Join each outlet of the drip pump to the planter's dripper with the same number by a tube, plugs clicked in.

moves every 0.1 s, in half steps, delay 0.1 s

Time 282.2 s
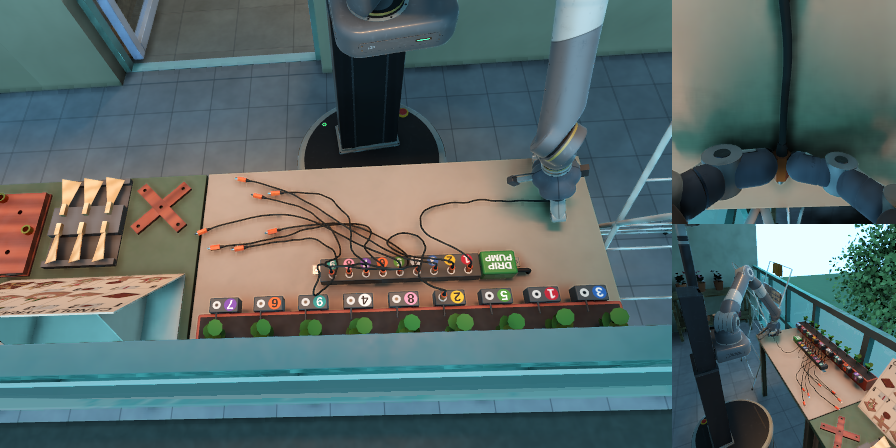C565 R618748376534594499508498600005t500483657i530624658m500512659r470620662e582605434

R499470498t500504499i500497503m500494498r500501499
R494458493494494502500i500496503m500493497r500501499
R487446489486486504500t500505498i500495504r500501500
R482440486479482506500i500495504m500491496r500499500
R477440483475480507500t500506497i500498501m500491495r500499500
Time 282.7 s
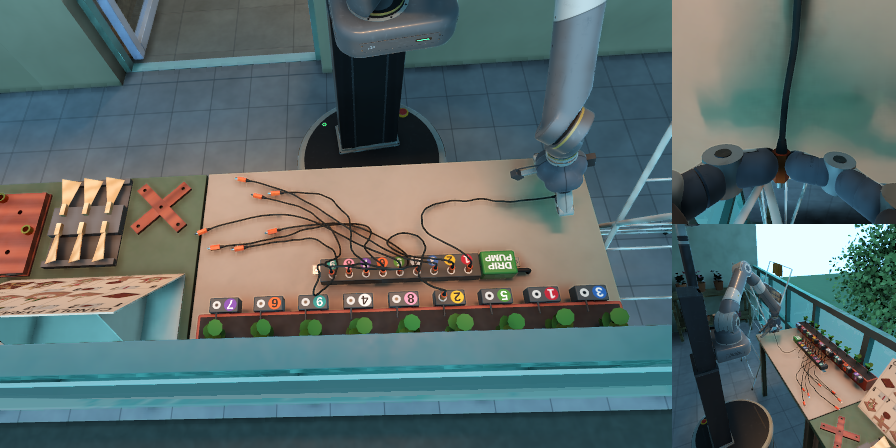C565 R616737374533594494501506600004t500484658i530615665m500511660r470615665e579598439

R476442479473478509500t500507497m500490495r500496502
R476446479471478509500m500489494r500493505
R476450477470480510500t500508496m500488493r500493504
R476454477470482510500i500506496m500487492r500496503
R477456475470484510500t500509495m500486492
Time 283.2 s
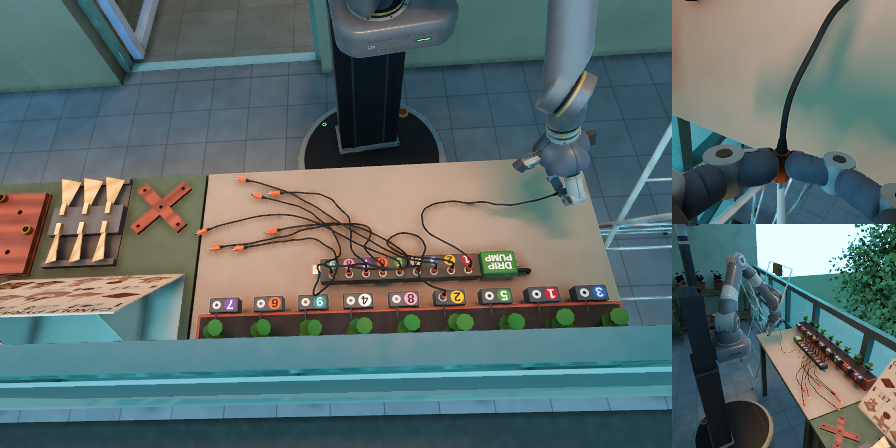C565 R609722367528593474479532593003t500484658i530608670m500511660r470607670e572585447

R478458473470486510500m500485491r500501500
R478464471470486512500
R479470468470488512500t500510494m500484490
R482478472476492510500e443476463
R483484475482496509500t500511494m500483490r500500499e449484462
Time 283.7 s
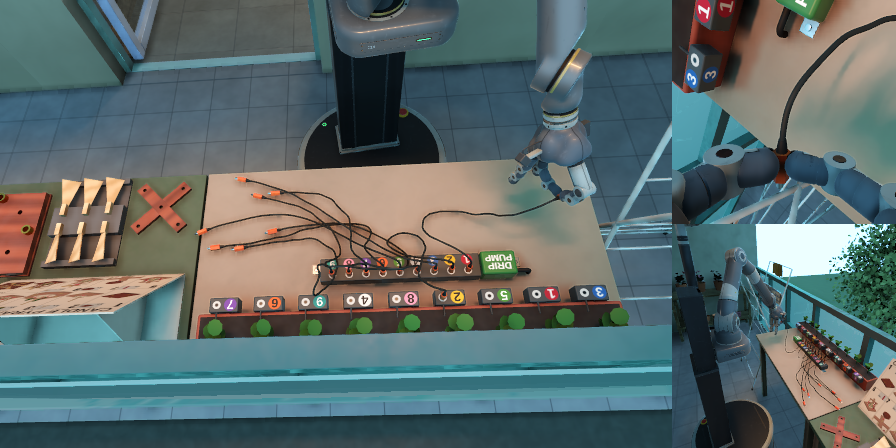C565 R603712359523585452463553576003t500484658i530614666m500511660r470608670e562577449

R491484480484496508500i500499500m500482489e461490469
R493484479484496508500t500512493m500481488r500499500e477496481
R491486471478496512500i500499501r500496502e495502489
R488486460473494515500m500480487r500495503e511508493
R486488454470496520500t500513492i500502498m500479486r500494503e524516498
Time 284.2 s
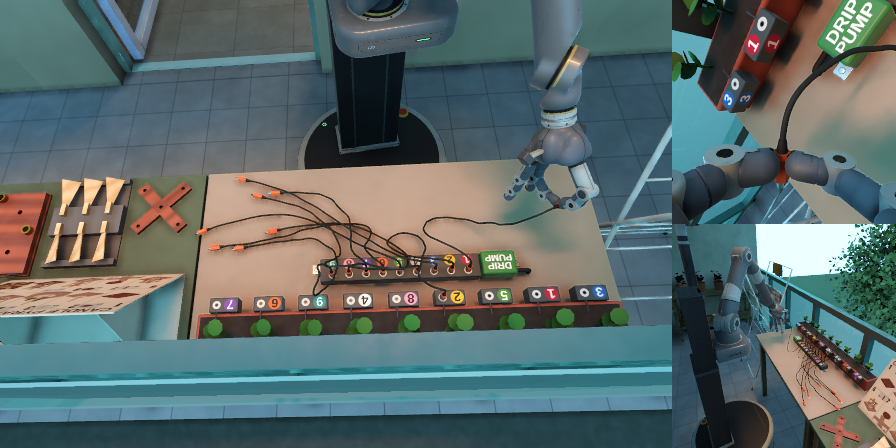C565 R600707351518577438454562563003t500484658i530609669m500511660r470605671e553574442

R486490452471498524500i500501499e537524499
R486496452474500525500m500478485
R487502456474502527500t500514491m500477485r500499501
R487506456476504529500m500477484r500499501
R488508460479506530500t500515491i500503498m500476484
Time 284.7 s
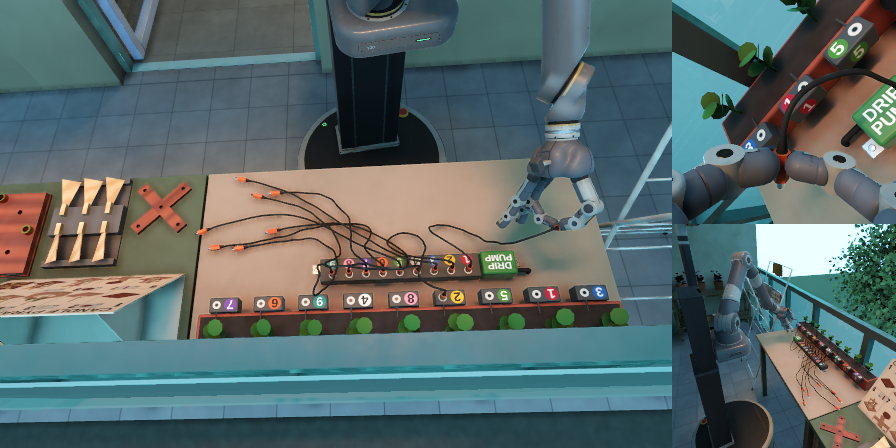C565 R596705338504562422439563548003t500484658i530607671m500511660r470601673e563581441

R488510462481506532500t500515490m500475483r500498501
R490514463482506534500
R491516465484506535500t500516490i500502498m500474482r500497501
R492516469488504534500
R490514470490504534500t500517489i500502499m500473480r500497501
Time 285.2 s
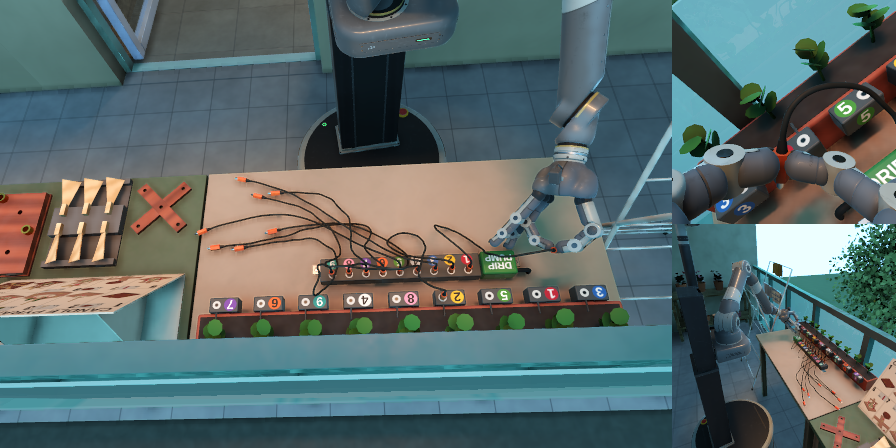C565 R592709326481544412422547541003t500484658i530606671m500511661r470598675e578596439

R492516471491506535500
R495518472491504537500
R493518475493504537500
R492516475494504534500i500501499r500499501
R492518475497502536500
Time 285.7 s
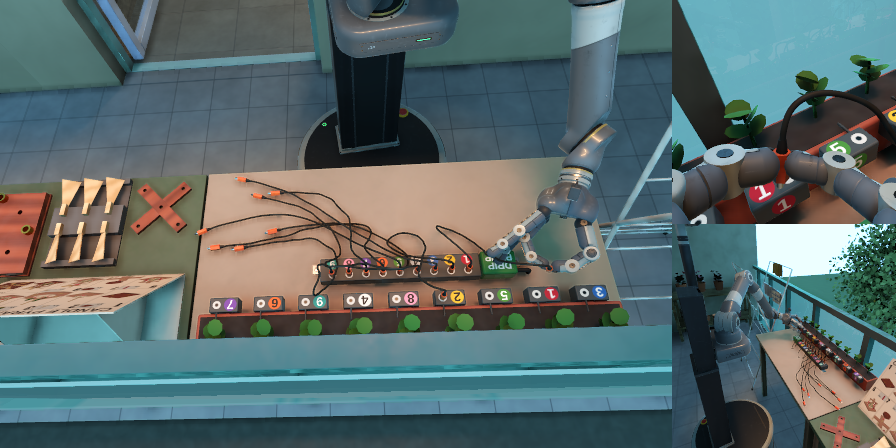C565 R589713319464528411411520542003t500485658i530607671m500511661r470596675e587613435

R493518475498500532500
R493518475498500523500
R494516477498500515500
R495512483t500516490m500475483r500499501
R497506490t500513492i500503498m500480487r500496502
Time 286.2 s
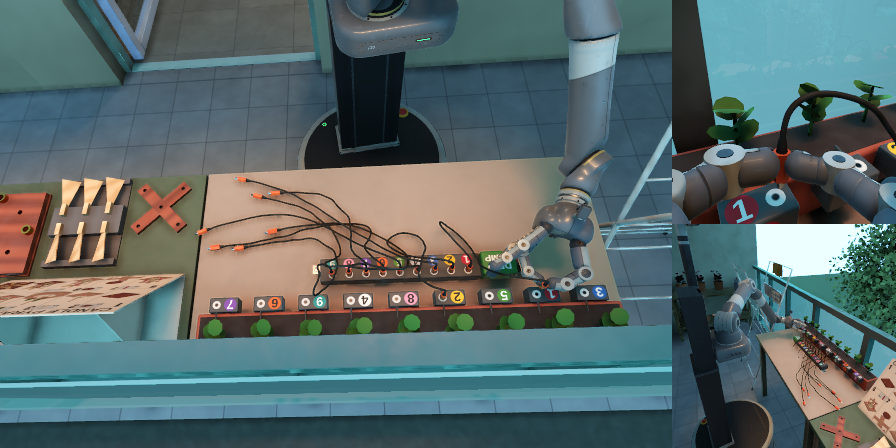C565 R588718312458518411409500543003t500485658i530603674m500511661r470595676e590627430

Rt500510495i500502499m500485491r500495502
R500500500500500500500t500509495i500504498m500485492r500497501
Rr500501499
Ri500504497
hold
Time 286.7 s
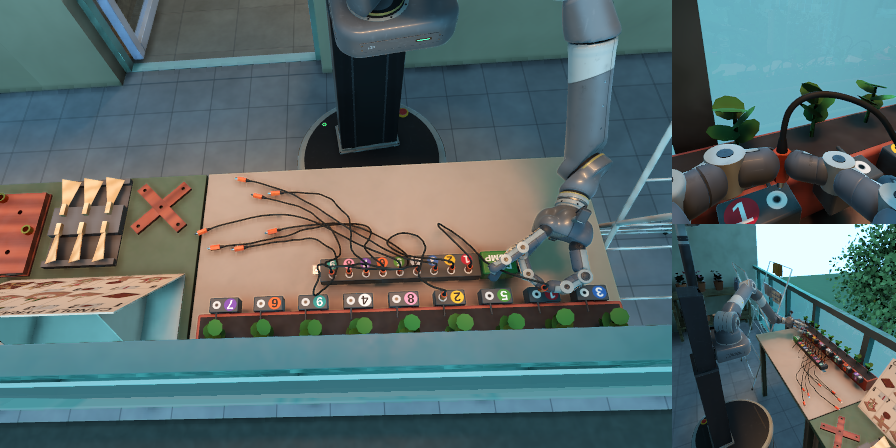C565 R587718311458517411409500542003t500484659i530604673m500511661r470592677e590629429

R499502498498500501500
R499510498491500504500
R502516499486500508500
R504520501484500508500i500506496m500485491r500501500
R502516499485500506500
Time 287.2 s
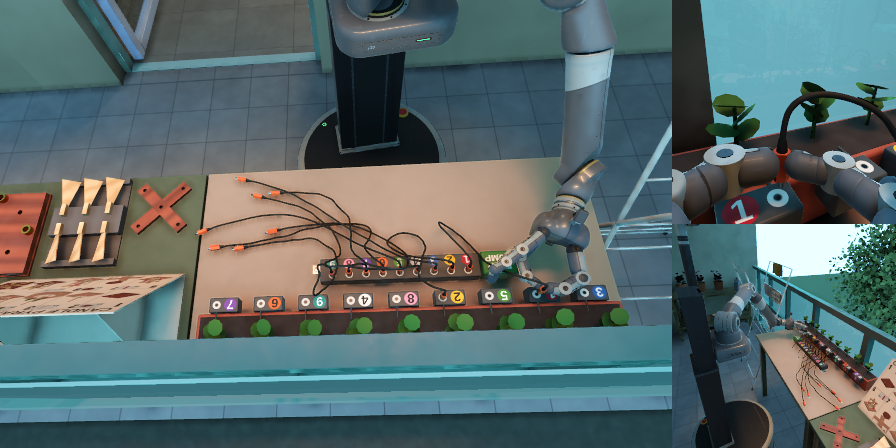C565 R588720311458509410409500542003t500484659i530602674m500511661r470593677e592635429

R498512499r500501500
R500510500
R500508500
R500508500
R499508502
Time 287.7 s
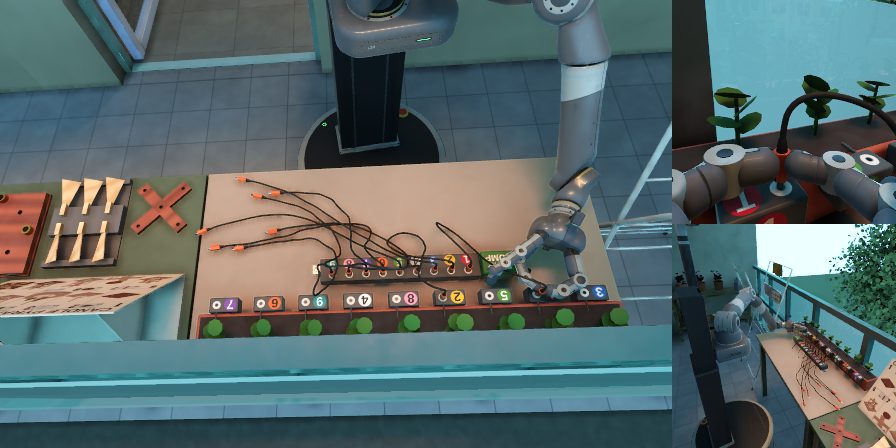C565 R588723311457504410410500543003t500484659i530602674m500511661r470594677e594643430

R501512504t500510494m500484490
R502516501t500512493m500481488
R502516501t500514492m500479486
R501514502t500515491m500476484
R499512502t500517489m500474481
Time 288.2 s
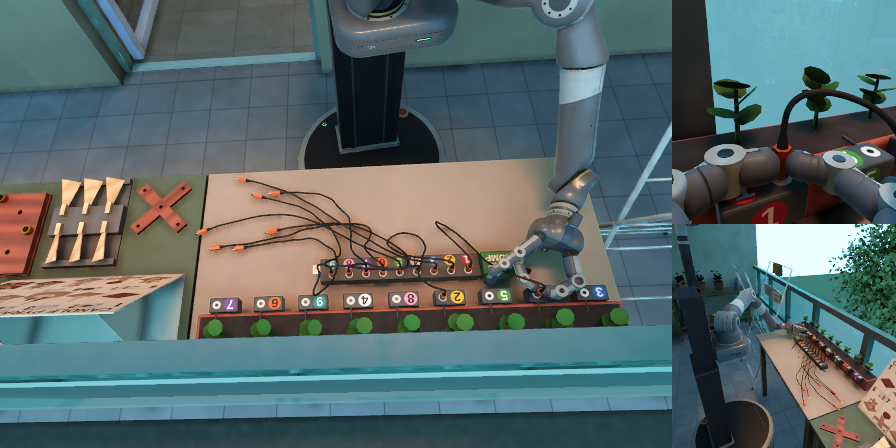C565 R588725311457504410410500543003t500485659i530602674m500511661r470594677e594645429

R499512504t500518488m500471479
R502514506
R501518504
R501520502t500519488
hold
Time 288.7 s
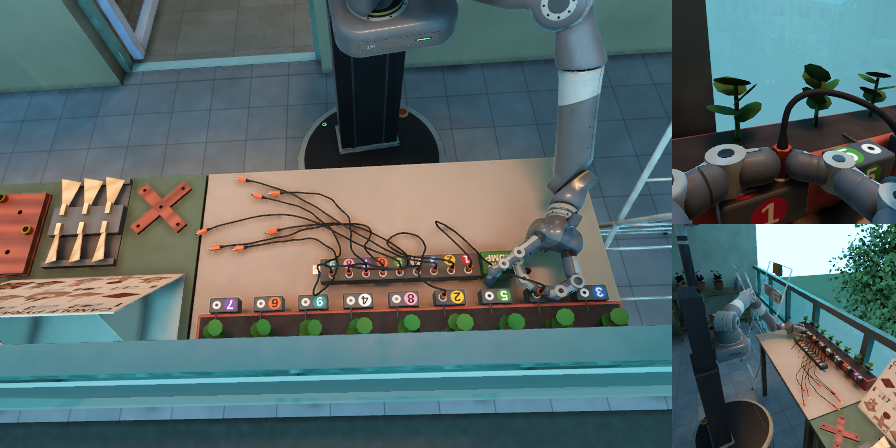C565 R588726311457503410410500543002t500485659i530602674m500511661r470594677e594646429

hold
R501514502
R500508500
R498502501
R498498501
R500496500
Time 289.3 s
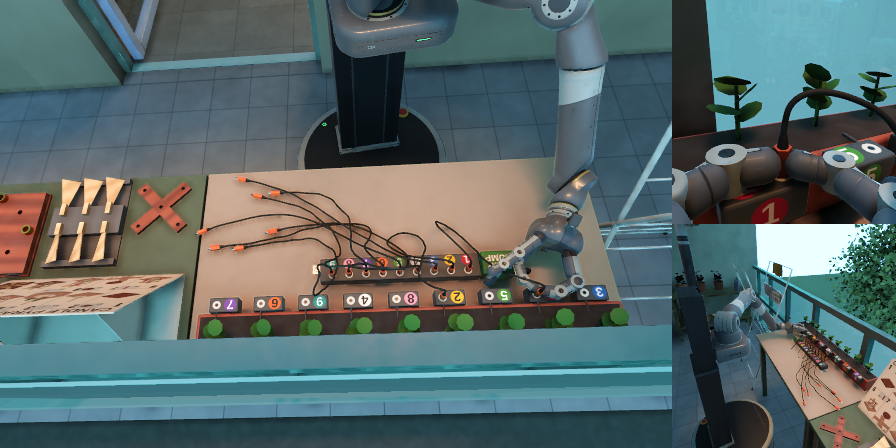C565 R588726311458504410409500542002t500485659i530602674m500511662r470594677e594646429

Rt500517488m500472480
Rt500518488m500471479
Rt500519487m500470478
Rt500518487m500471478
R500500500t500512491m500479485r500508496
R500502500t500500496i500513491m500496494r500519490
Rt500492499i500521484m500509498r500523486
Rt500490500m500512499r500520486
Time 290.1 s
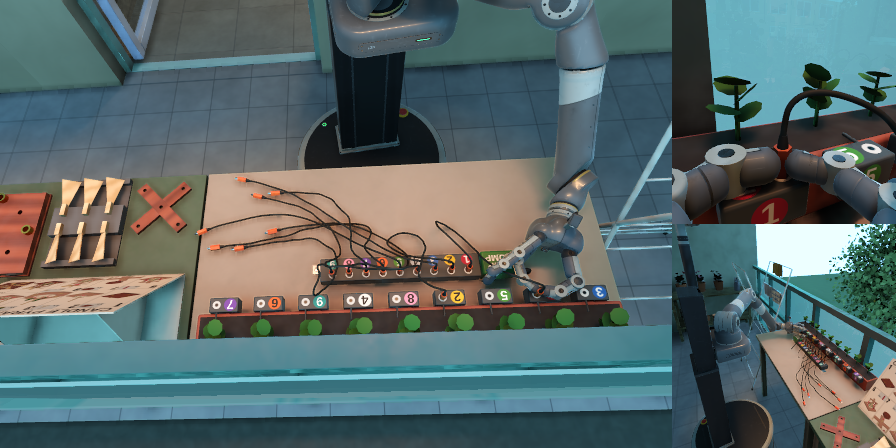C565 R588726311457504410410500543003t500485658i530604673m500511661r470602673e594646429

Rt500490501i500513489m500512501r500514489
Rt500494501m500506501
Ri500507494m500501500
Rt500499500i500507494r500501499
hold
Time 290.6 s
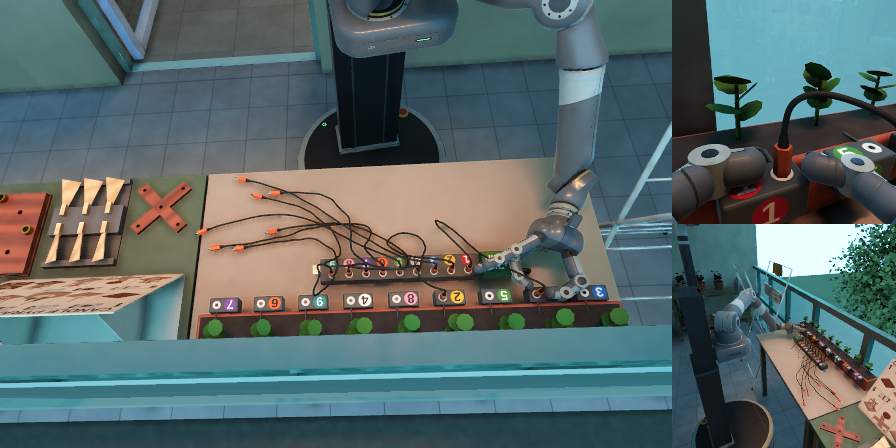C565 R588726311457504410410500543024t500475658i530618663m500523660r470625657e594646429

R502500506i500505496
R507498513
R513496519t500501500r500502498
R519492524501498502500i500501499
R527488534503496505500t500502500
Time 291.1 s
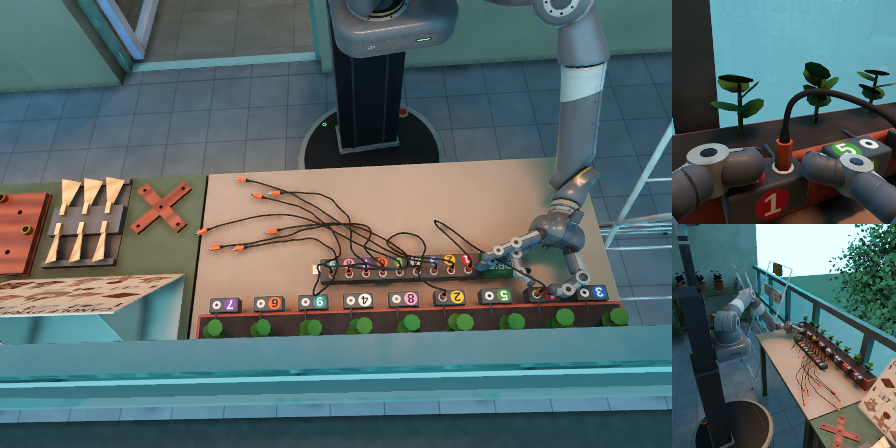C565 R590726313458504410409500543024t500474658i530625657m500522660r470623659e595645431

R537484546506496507500r500503497
R544478559511494510500t500501500
R542470568514492515500
R521458579517490518500
R495450584520490520500
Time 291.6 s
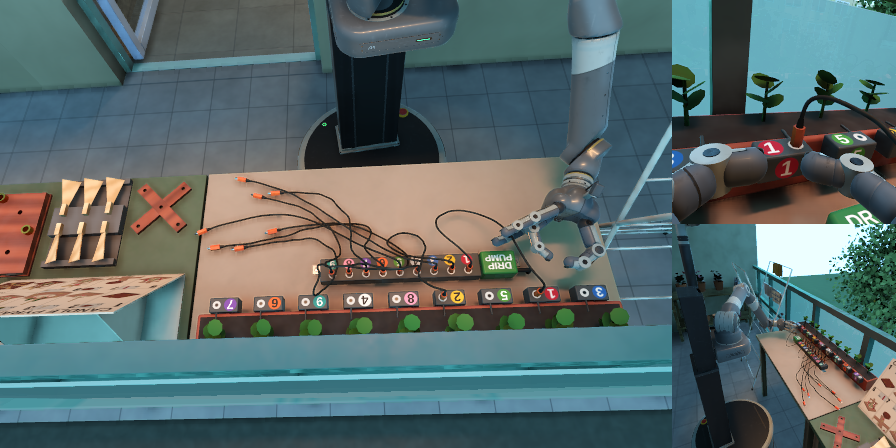C565 R599722326462507408408491537023t500476658i530625657m500522660r470622659e598634440

R472446582522490519500
R456446578522490519500
R442450573522490519500e451394527
R431458568522492519500
R417470555522492519500
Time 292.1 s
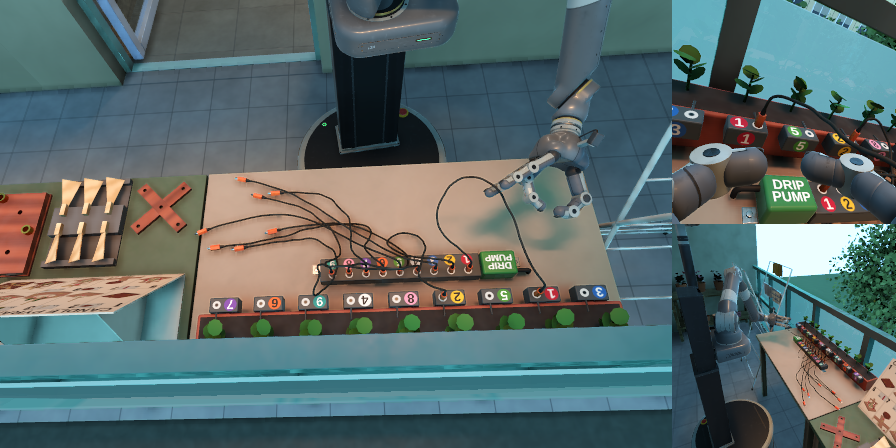C565 R592707350471521407408465521023t500476658i530625657m500522660r470622659e589604452

R410482544523492519500
R404492529526494520500
R404500512526492522500
R413506492528492522500
R421506475530492519500
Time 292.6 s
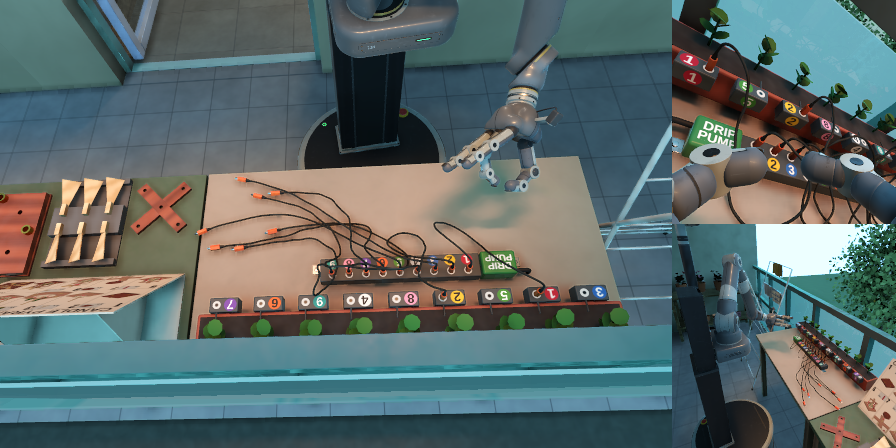C565 R568703361474537411416445502023t500476658i530625657m500522660r470622659e573584452

R419506465531492517500
R411506461531492517500
R407506462529492515500
R403506469526492512500
R399504477523494510500
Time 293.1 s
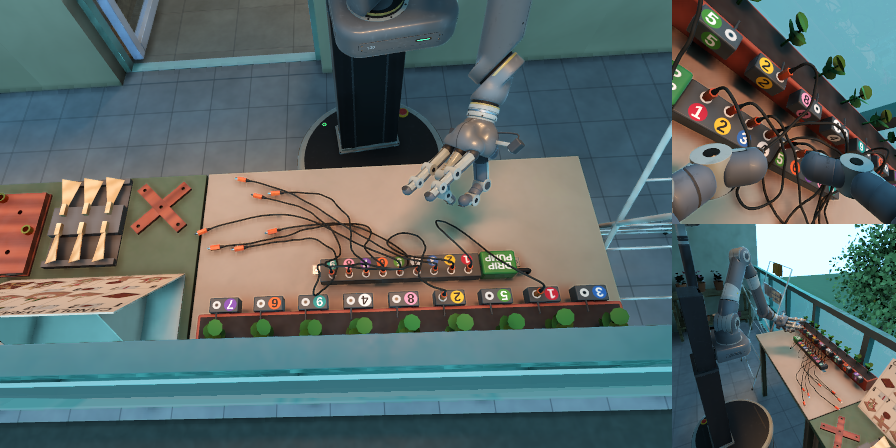C565 R544705352473556422428434478023t500476658i530625657m500522660r470622659e555575443

R397504483521494509500
R398502487519494508500
R397502494519496508500
R397504502518496506500
R396504506518496506500
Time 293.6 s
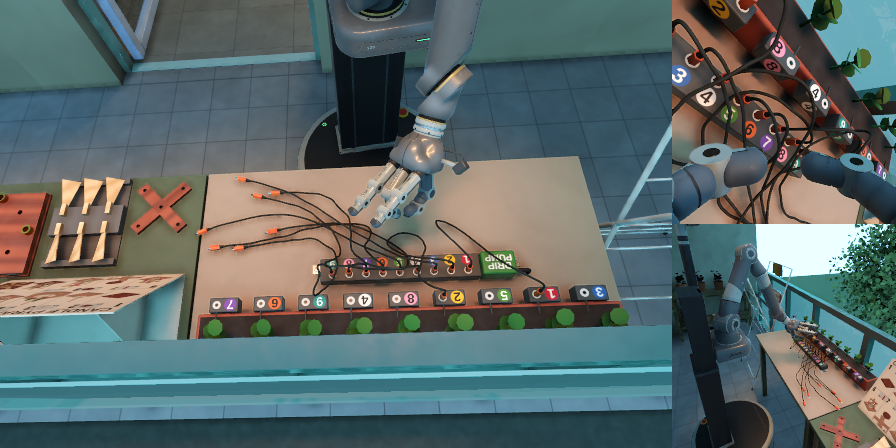C565 R515707348472569433436434460023t500476658i530625657m500522660r470622659e539570437

R395504511518496506500
R399504516518494506500
R398504522518494506500
R399502526518496506500
R403504533520496505500
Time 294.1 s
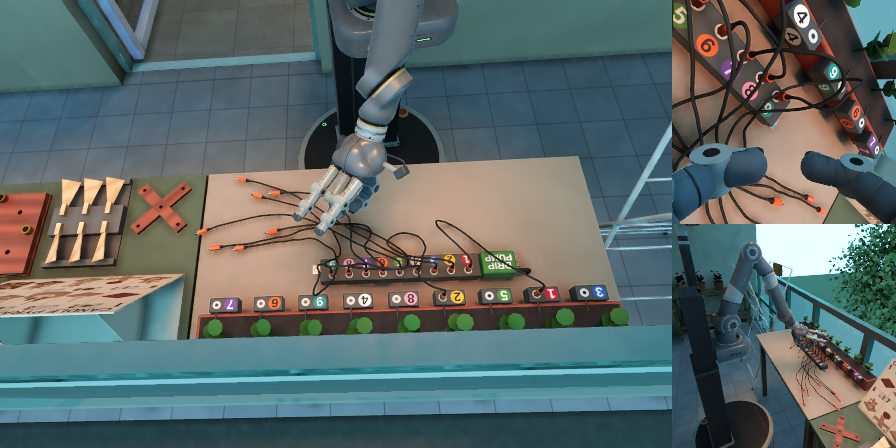C565 R486708352471578444442439446023t500476658i530625657m500522660r470622659e523568435

R407504539520494505500
R408502544520494505500
R410504550520494505500
R416506557520494505500
R419506562522494505500
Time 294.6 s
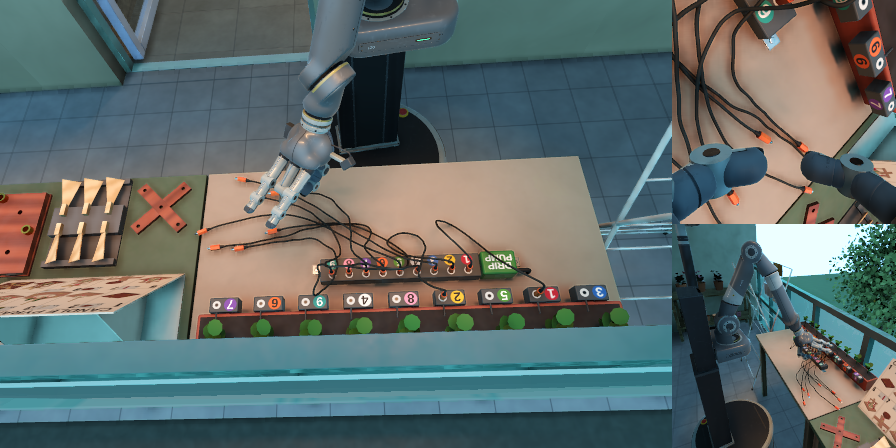C565 R460710364470586458449448431023t500476658i530625657m500522660r470622659e509566436

R424504567524492504500
R427504570524492504500
R428506572524492504500
R427508570526490504500
R423518563530488503500
